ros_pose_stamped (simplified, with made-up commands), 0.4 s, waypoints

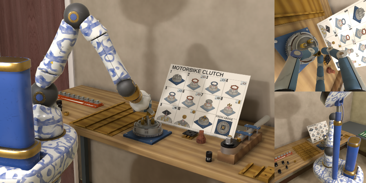R 314 -376 131, 79 -16 -59, 10 -92 38, 12, tips 0 -15 146, 10 6 145, -14 8 147. Base. Camera -1280 -765 693, 92 25 -28, 26 -96 0
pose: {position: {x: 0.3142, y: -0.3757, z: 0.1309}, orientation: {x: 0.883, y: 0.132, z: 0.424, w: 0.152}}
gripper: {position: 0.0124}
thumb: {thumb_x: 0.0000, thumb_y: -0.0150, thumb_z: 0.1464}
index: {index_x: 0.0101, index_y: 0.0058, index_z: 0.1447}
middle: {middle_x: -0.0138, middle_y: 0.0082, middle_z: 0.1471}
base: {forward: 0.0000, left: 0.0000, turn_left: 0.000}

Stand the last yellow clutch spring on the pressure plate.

pose: {position: {x: 0.3159, y: -0.3740, z: 0.1304}, orientation: {x: 0.881, y: 0.135, z: 0.429, w: 0.151}}
gripper: {position: 0.0000}
thumb: {thumb_x: 0.0000, thumb_y: -0.0115, thumb_z: 0.1449}
index: {index_x: 0.0103, index_y: 0.0056, index_z: 0.1442}
middle: {middle_x: -0.0100, middle_y: 0.0029, middle_z: 0.1448}
